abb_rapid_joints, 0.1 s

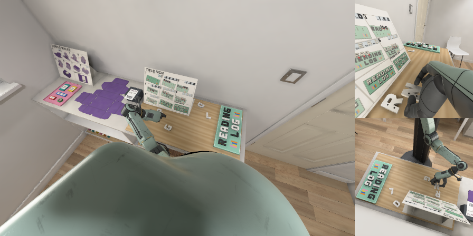R joints -77 26 72 -46 -109 141, 373 485 63, 45 21 -87, 42 -91 -1, 20, tips 23 29 129, 23 82 131, 8 54 77, -13 50 69. Torso joints 697. Base. Head 41 58. Camera 82 45 842, 40 34 -85, 65 -76 0
MoveAbsJ [-77.0,25.9,72.2,-45.7,-109.2,141.2], vmax, fine, tool0;
g_MoveTo 19.7;
Set_thumb [22.6,29.0,129.2];
Set_index [23.0,82.0,131.2];
Set_middle [8.1,53.6,76.5];
Set_ring [-13.4,50.5,68.6];
Set_torso [697.2];
Set_base [0.0,0.0,0.0];
Set_head [40.6,58.4];

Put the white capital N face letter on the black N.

MoveAbsJ [-73.4,18.6,83.9,-47.6,-104.4,130.4], vmax, fine, tool0;
g_MoveTo 4.3;
Set_thumb [22.6,37.0,126.2];
Set_index [24.0,73.0,127.2];
Set_ring [-13.4,52.0,67.1];
Set_base [-0.1,0.0,0.0];
